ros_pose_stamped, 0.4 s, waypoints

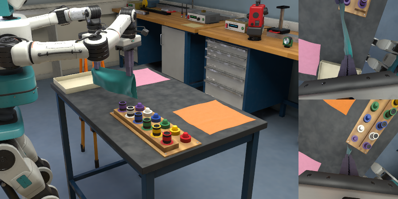R 542 -135 133, -1 0 -100, -86 -51 1, 2. L 439 38 133, 0 0 -100, -86 -52 0, 2. Base. Camera 29 -1547 628, 37 85 -39, 92 -40 -2
right_pose: {position: {x: 0.5415, y: -0.1347, z: 0.1334}, orientation: {x: 0.870, y: -0.493, z: -0.004, w: 0.001}}
right_gripper: {position: 0.0024}
left_pose: {position: {x: 0.4386, y: 0.0377, z: 0.1327}, orientation: {x: -0.871, y: 0.492, z: 0.001, w: 0.001}}
left_gripper: {position: 0.0023}
base: {forward: 0.0000, left: 0.0000, turn_left: 0.000}

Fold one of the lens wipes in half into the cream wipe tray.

right_pose: {position: {x: 0.5478, y: -0.1490, z: 0.1401}, orientation: {x: 0.923, y: -0.385, z: -0.001, w: 0.001}}
right_gripper: {position: 0.0036}
left_pose: {position: {x: 0.4057, y: -0.0059, z: 0.1397}, orientation: {x: -0.923, y: 0.385, z: 0.003, w: -0.002}}
left_gripper: {position: 0.0000}
